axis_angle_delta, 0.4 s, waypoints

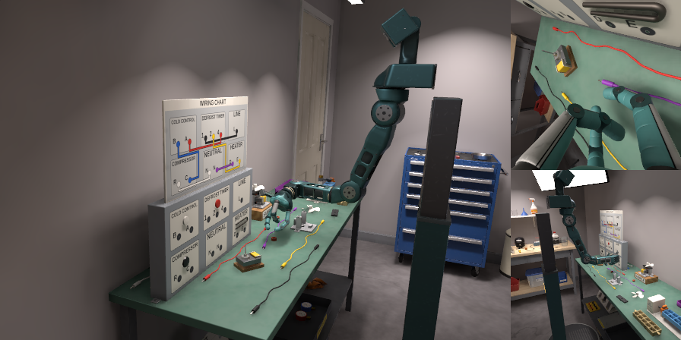R 475 146 934, 10 69 -72, -10 -71 -70, 32, tips 0 30 106, 19 11 153, -19 11 152. Base. Camera -61 1586 1504, 38 -90 -21, -92 -40 3

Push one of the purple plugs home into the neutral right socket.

position: 1.5 0.0 -3.1; rotation: -0.42 0.36 -0.83 0.5; gripper: 3.3; index: -0.1 0.0 -0.1; middle: 0.0 0.0 0.1
base: 0.0 0.0 0.0
